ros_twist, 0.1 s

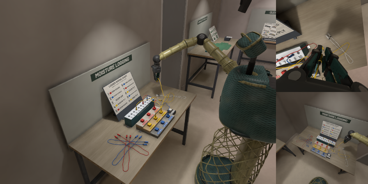R 857 -253 264, 1 0 -100, -74 -67 -1, 11. Base. Camera 300 1427 1166, 36 -77 -52, -92 -40 -5

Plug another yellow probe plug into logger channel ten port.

twist: {linear: {x: 0.046, y: 0.220, z: -0.026}, angular: {x: 0.38, y: 0.44, z: 0.61}}
gripper: {position: 0.000}
cmd_vel: {linear: {x: 0.000, y: 0.000}, angular: {z: 0.00}}
